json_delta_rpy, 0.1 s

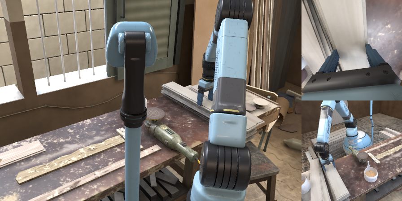R 836 18 91, 0 0 -100, -74 67 0, 76. Camera -513 149 804, 87 10 -48, 14 -99 4

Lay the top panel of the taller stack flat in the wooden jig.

{"arm": {"position": {"x": -0.8, "y": 0.4, "z": 5.0}, "grip": 0.70}}
